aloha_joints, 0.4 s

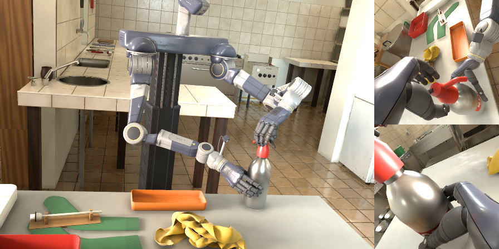R joints 11 26 -69 70 -43 -23 149, 560 129 97, 34 86 -37, 93 -37 0, 96, tips 15 -12 123, 21 106 124, 4 106 125, -13 107 122, -28 104 102. L joints 32 73 -57 65 91 -91 -57, 563 137 272, 1 0 -100, -8 100 0, 55, tips 15 -12 125, 21 -81 125, 4 -83 125, -12 -83 122, -27 -84 110. Torso joints 645. Base. Camera 1572 -754 703, -84 46 -29, 44 89 11
[0.550, 1.269, -0.990, 1.132, 1.584, -1.584, -0.998, 0.57, 0.015, -0.012, 0.125, 0.021, -0.081, 0.125, 0.004, -0.083, 0.125, -0.012, -0.083, 0.122, -0.027, -0.084, 0.110, 0.197, 0.458, -1.211, 1.221, -0.743, -0.402, 2.599, 1.00, 0.015, -0.012, 0.123, 0.021, 0.106, 0.124, 0.004, 0.106, 0.125, -0.013, 0.107, 0.122, -0.028, 0.104, 0.102, 0.645, 0.000, 0.000, 0.000]

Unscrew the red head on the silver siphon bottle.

[0.548, 1.202, -1.010, 1.114, 1.544, -1.549, -1.053, 0.58, 0.015, -0.011, 0.125, 0.021, -0.082, 0.125, 0.004, -0.082, 0.125, -0.012, -0.083, 0.122, -0.027, -0.084, 0.110, 0.119, 0.482, -1.167, 1.175, -0.771, -0.419, 2.649, 1.00, 0.015, -0.012, 0.123, 0.021, 0.106, 0.124, 0.004, 0.106, 0.125, -0.013, 0.107, 0.122, -0.028, 0.104, 0.102, 0.645, 0.000, 0.000, 0.000]
